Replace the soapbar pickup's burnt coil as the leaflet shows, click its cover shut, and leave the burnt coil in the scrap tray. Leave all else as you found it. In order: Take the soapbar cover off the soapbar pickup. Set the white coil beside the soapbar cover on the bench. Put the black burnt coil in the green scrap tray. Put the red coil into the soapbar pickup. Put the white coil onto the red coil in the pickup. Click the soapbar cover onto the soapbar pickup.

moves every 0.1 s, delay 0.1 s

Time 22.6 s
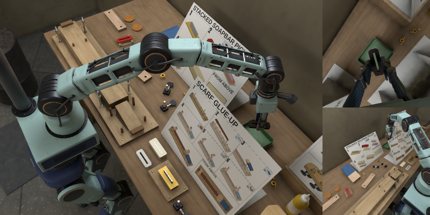C554 R592743411513599499493500400028e496656415

R503525500
R500512500
hold
hold
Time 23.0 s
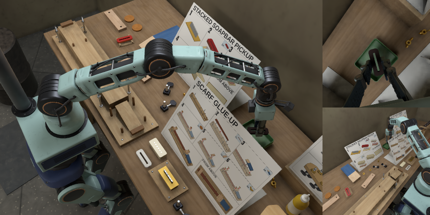C554 R593750411514599499494500400028e497659415

R500499500
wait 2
R498507501
R497516502
R497525503
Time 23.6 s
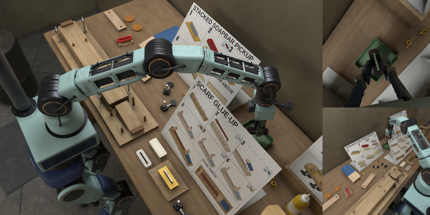C554 R592753412514599499494500400028e497659415

R497528503
R498525501
R500517500
R500511500
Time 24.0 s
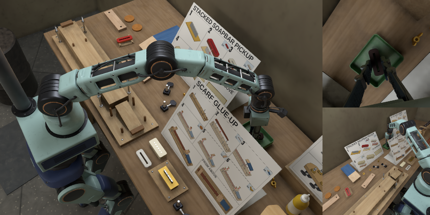C554 R591763412514599499494500400028e499663415

R500508500
hold
R500501500
hold
